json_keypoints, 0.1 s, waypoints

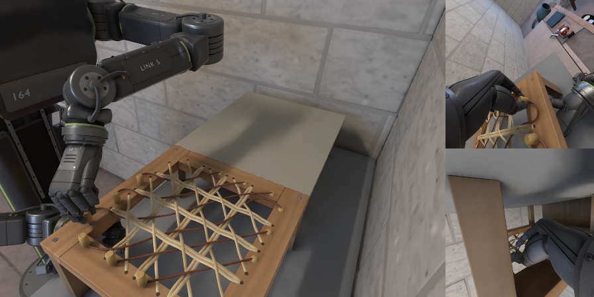R 428 -149 836, 81 -30 51, 53 75 -40, 7, tips 12 26 105, 13 53 106, 5 36 62, -9 34 56, -18 33 50. L 393 -152 914, 17 3 -99, -29 96 -2, 0, tips 12 -31 104, 13 -50 105, 6 -38 53, -9 -36 48, -18 -35 43. Base. Camera 731 -315 1261, -39 73 -56, 87 49 3
{"right": {"points": [331.4, -113.4, 774.4, 421.0, -159.2, 841.1, 435.1, -139.3, 830.5], "thumb": [12.5, 25.5, 104.7], "index": [13.0, 53.1, 105.8], "middle": [4.8, 36.3, 62.3], "ring": [-8.6, 34.2, 55.6], "little": [-18.3, 33.1, 50.1]}, "left": {"points": [372.4, -155.5, 1031.9, 389.6, -142.3, 913.5, 395.4, -161.4, 913.8], "thumb": [11.7, -31.4, 104.5], "index": [13.1, -50.4, 105.3], "middle": [5.8, -37.5, 52.9], "ring": [-8.7, -36.1, 47.5], "little": [-18.3, -35.1, 43.1]}, "base": [0.0, 0.0, 0.000]}

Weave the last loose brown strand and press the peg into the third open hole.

{"right": {"points": [331.4, -113.4, 774.5, 421.1, -159.0, 841.1, 435.1, -139.4, 830.6], "thumb": [12.5, 25.3, 104.8], "index": [12.7, 52.3, 105.8], "middle": [4.7, 36.4, 62.4], "little": [-18.1, 33.2, 50.1]}, "left": {"points": [371.6, -155.3, 1027.2, 389.5, -141.9, 908.8, 395.3, -161.0, 909.2], "thumb": [16.3, -60.3, 89.8], "index": [19.0, -21.7, 90.4], "middle": [5.8, -37.6, 53.0], "ring": [-8.7, -36.1, 46.8], "little": [-17.9, -35.1, 43.1]}, "base": [-0.2, 0.4, 0.000]}
